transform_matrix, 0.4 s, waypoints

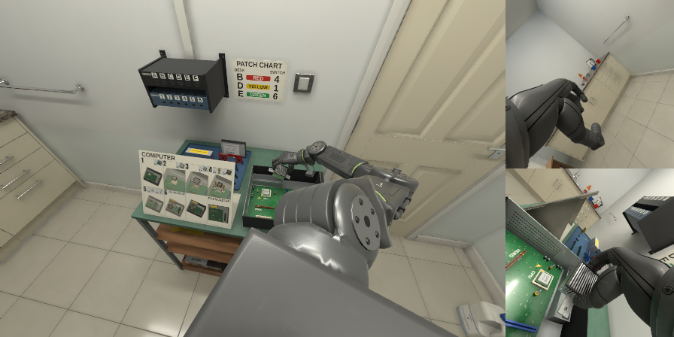R 266 -639 165, 27 -9 -96, 95 20 25, 49, tips 14 8 104, 20 69 105, 6 69 105, -8 36 47, -18 35 43. L 525 303 379, 42 8 -91, -90 15 -40, 28, tips 13 -11 91, 13 -67 92, 5 -36 62, -8 -34 55, -18 -33 50. Base. Head -60 46. Camera 84 -66 773, 35 -61 -71, -87 -50 0
right matrix: -0.175 0.947 0.269 0.266 0.975 0.205 -0.086 -0.639 -0.137 0.247 -0.959 0.165; gripper: 0.049; thumb: 0.014 0.008 0.104; index: 0.020 0.069 0.105; middle: 0.006 0.069 0.105; ring: -0.008 0.036 0.047; little: -0.018 0.035 0.043
left matrix: -0.103 -0.903 0.418 0.525 -0.986 0.149 0.079 0.303 -0.133 -0.404 -0.905 0.379; gripper: 0.028; thumb: 0.013 -0.011 0.091; index: 0.013 -0.067 0.092; middle: 0.005 -0.036 0.062; ring: -0.008 -0.034 0.055; little: -0.018 -0.033 0.050
base: 0.000 0.000 0.000
head: -1.051 0.799

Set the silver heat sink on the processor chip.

right matrix: -0.176 0.949 0.263 0.271 0.975 0.204 -0.083 -0.643 -0.132 0.242 -0.961 0.162; gripper: 0.034; thumb: 0.016 0.032 0.100; index: 0.019 0.056 0.103; middle: 0.005 0.057 0.102
left matrix: -0.103 -0.905 0.414 0.531 -0.985 0.150 0.081 0.298 -0.136 -0.399 -0.907 0.378; gripper: 0.029
base: 0.001 -0.001 0.002
head: -1.049 0.799
